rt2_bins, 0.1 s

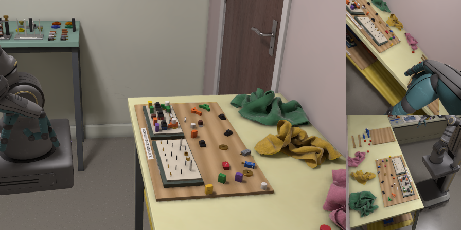R 97 -347 251, 0 0 -100, 100 0 0, 61, tips 13 -10 103, 13 89 104, 5 37 68. Base. Camera 169 -1134 676, 23 88 -43, 97 -23 4

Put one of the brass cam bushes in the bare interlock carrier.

0 128 128 128 128 128 128 62 128 128 128 128 128 128 128 128 127 128 128 128
